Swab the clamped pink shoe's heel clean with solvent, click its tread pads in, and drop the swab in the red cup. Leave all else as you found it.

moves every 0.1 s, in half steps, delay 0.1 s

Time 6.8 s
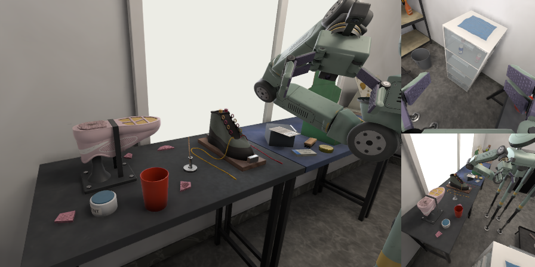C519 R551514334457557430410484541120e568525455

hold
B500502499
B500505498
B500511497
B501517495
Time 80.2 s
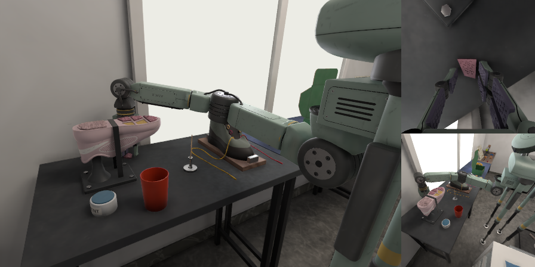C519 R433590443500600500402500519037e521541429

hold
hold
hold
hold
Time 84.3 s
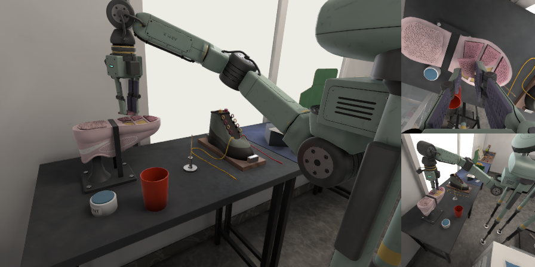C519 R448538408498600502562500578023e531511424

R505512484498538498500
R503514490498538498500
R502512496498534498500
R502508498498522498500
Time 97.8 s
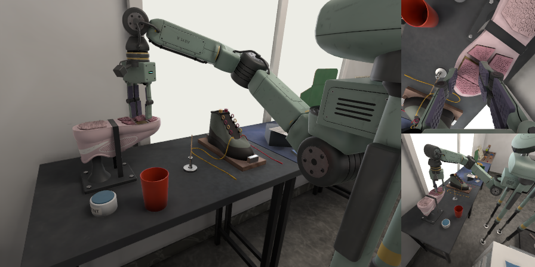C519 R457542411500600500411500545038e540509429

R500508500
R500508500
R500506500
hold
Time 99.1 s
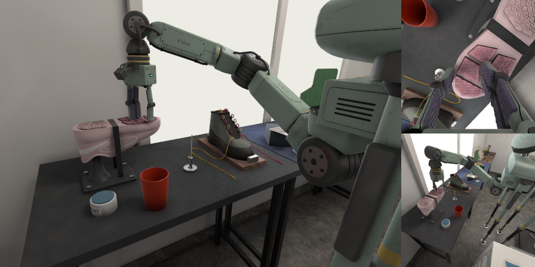C519 R457543411500600500411500545048e541510430

hold
hold
hold
R498500500500500500488
hold
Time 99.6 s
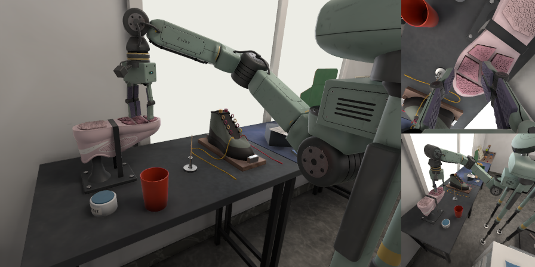C519 R457542411500600500411500545048e541510429

R500502502
hold
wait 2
R500500500500500500488
hold
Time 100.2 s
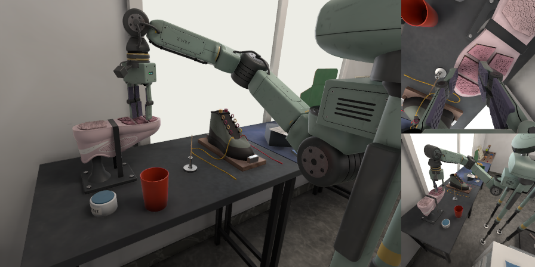C519 R457542412500600500411500545036e541510429

R500500502
hold
hold
hold
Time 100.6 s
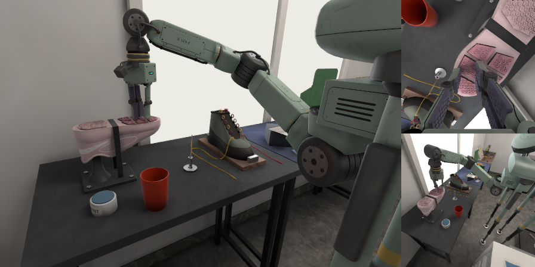C519 R457542412500600500411500545024e541510429

R500500500500500500488
hold
hold
hold
hold
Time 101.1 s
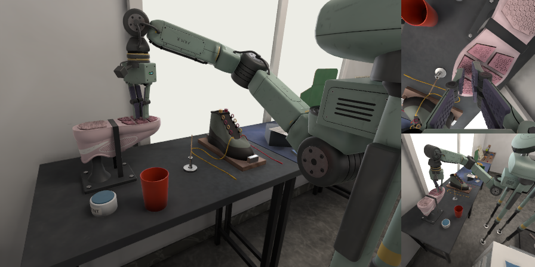C519 R457542412500600500411500545013e541510429

hold
R500504502
R500510502
R500512500
R500512500
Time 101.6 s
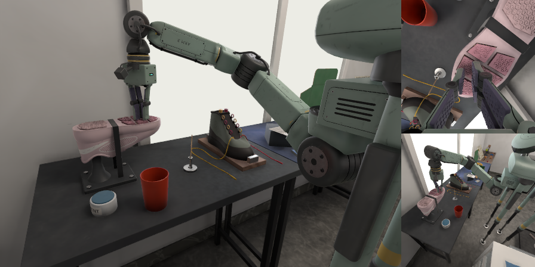C519 R457543412500600500411500545013e541510430

R500514500
R500518500
R500522500
R500526500
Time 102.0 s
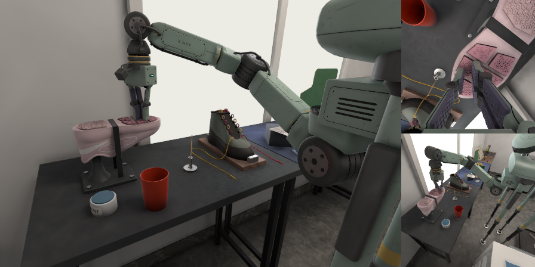C519 R457544412499600500411499545013e541511430

R500530500
R498536500
R498540500
R500542500
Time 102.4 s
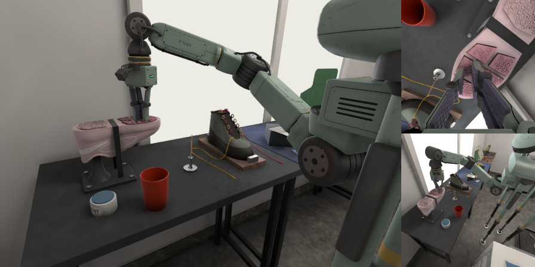C519 R457544412499600501411498545012e541511430

R500544500
hold
hold
R498522500
R498502500
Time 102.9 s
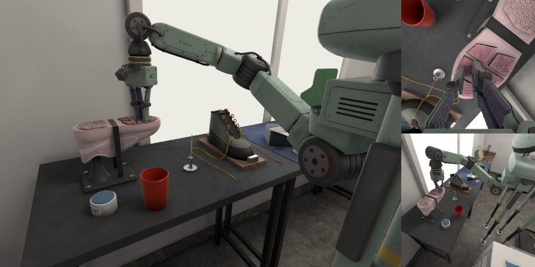C519 R457544412499600501411498545013e541511431

R500488500500502500500
R502476500500508504503
R506474500502518506500
R508484501503528510505
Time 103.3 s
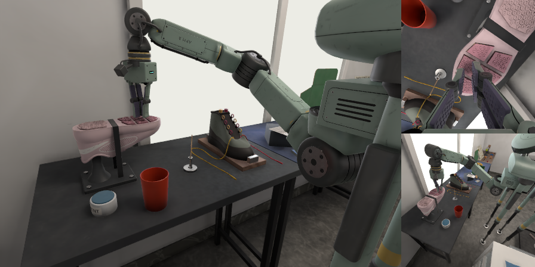C519 R457541412498600500413498549014e541510430

R516490503503534512500
R524492502503534514500
R534494503501534514503e552504520
R542496505499532512506e550520528
